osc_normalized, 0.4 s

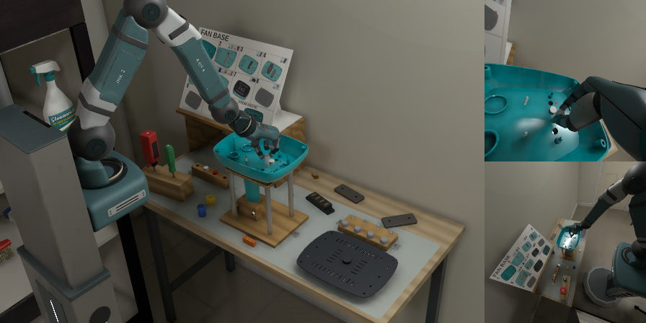R 524 -138 272, 13 15 -98, 83 -56 3, 5, tips 16 32 124, 16 59 126, 6 45 63. Base. Camera -513 -1163 1194, 57 62 -54, 70 -71 -7

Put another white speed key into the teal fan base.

[-0.001, 0.001, -0.104, 0.000, 0.000, 0.000, 1.00, 0.000, 0.000, 0.000, 0.000, 0.000, 0.000, 0.000, 0.000, 0.000, 0.000, 0.000, 0.000]
